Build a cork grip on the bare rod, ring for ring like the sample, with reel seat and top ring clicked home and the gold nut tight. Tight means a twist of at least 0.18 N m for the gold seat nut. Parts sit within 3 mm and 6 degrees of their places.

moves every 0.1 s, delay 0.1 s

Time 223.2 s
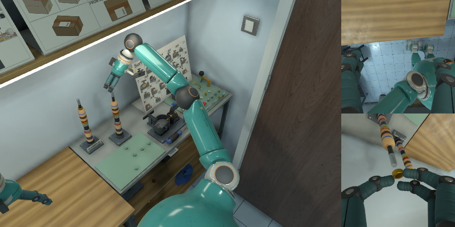C544 R439683474448585486491479403008t500485630i512515631m488505629e522671445 L411665323500600501577499564126t500575645i512426647m488426647e423646259

R500507500
R500507500
R500507500
R500510500
R500514500499500500500
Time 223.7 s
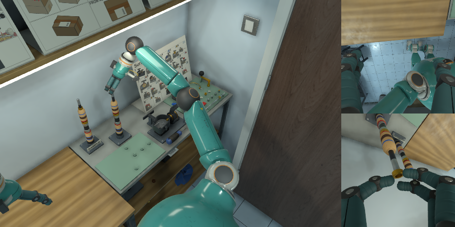C544 R439687475448584484491476403008t500485630i512515631m488505629e523674446 L411665323500600501577499564126t500575645i512426647m488426647e423646259

R500519500
R500523500
R500521501e509510506
R500515501e508505503
R500510500
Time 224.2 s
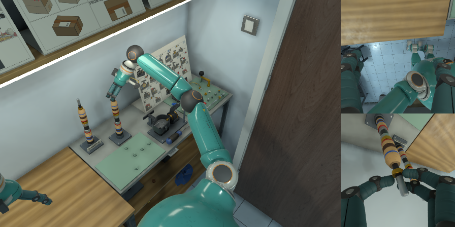C544 R439697475448584483491475404008t500486629i512515631m488505629e528680450 L411665323500600501577499564126t500575645i512426647m488426647e423646259

R500505501
hold
hold
R500501500t500503499i500494497m500499500
R500502500t500505498i500492496m500496499
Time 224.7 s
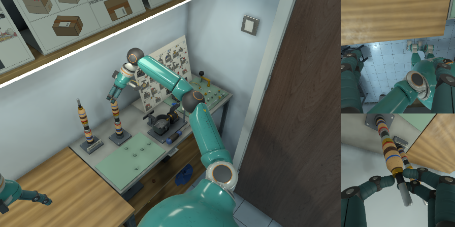C544 R439700475448584483491475403007t500486629i512515631m488505629e529681450 L411665323500600501577499564126t500575645i512426647m488426647e423646259

R500504500t500509495i500489494m500494497
R500506500t500511494i500487493m500493496
R500508500t500513493i500486492m500494496
R500510500t500514492i500483491m500495497
R500512500t500515491i500481489m500496498
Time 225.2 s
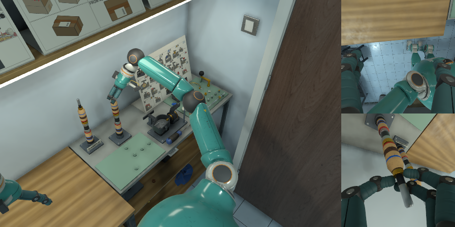C544 R439700475447583484491476403004t500487628i512516631m488499627e529681451 L411665323500600501577499564126t500575645i512426647m488426647e423646259

R500514499t500515491i500480488
R500515499t500515490i500481490m500495496
R500516498
hold
R501515498
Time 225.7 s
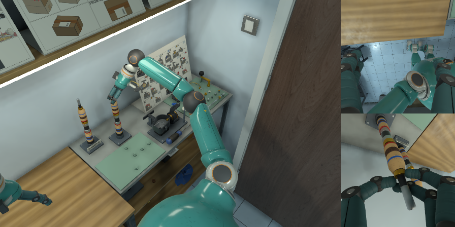C544 R439701475447583484491476403002t500489626i512518631m488497626e530682451 L411665323500600501577499564126t500575645i512426647m488426647e423646260

hold
hold
R501509497
R501504497
R501499497
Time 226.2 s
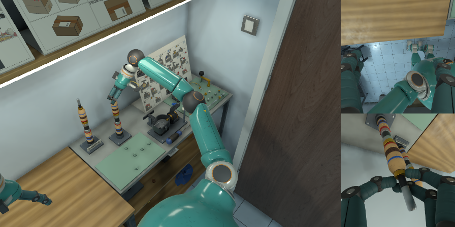C544 R439701475448584484491476403002t500489626i512518631m488497625e530682451 L411666323500600501577499564126t500575645i512426647m488426647e423646260

R501495497
R501494498
hold
Rt500516489i500479489m500494496
hold
R500495498
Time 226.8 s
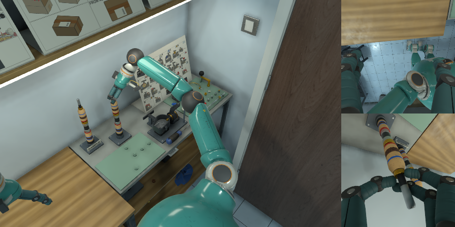C544 R439700475449584483491475403002t500488628i512517632m488497627e529681450 L411665323500600501577499564126t500575645i512426647m488426647e423646260

Rt500517488i500479489m500493495
R500496498t500514491i500483492m500495496
R500499498t500505497i500494498m500498499
R500502498t500499500i500501500m500501500
Rt500498500i500502500m500503500
Rt500497499i500504499m500504499
